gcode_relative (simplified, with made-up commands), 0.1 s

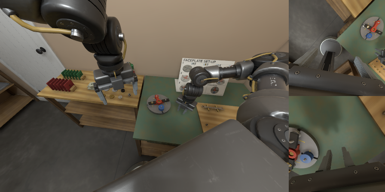R 349 -413 100, 1 1 -100, -89 -45 -1, 30. L 384 -45 389, 0 0 -100, 0 -100 0, 110. Base. Camera 122 -32 674, 60 -26 -76, -40 -92 0

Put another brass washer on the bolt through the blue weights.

T1 G91 G1 X-18.9 Y-15.0 Z0.0 A-0.3 B0.3 C-0.7 S30.4
